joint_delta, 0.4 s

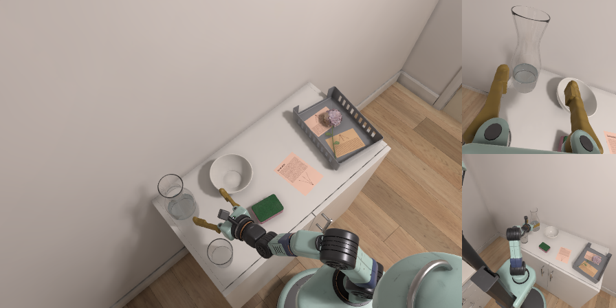R joints -33 20 123 37 -35 -21, 473 175 990, 91 17 -37, 17 -98 -4, 100. Torso joints 661. Camera 137 300 1965, 39 -26 -88, -64 -77 -6

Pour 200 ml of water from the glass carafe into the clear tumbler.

R484495513430487521500
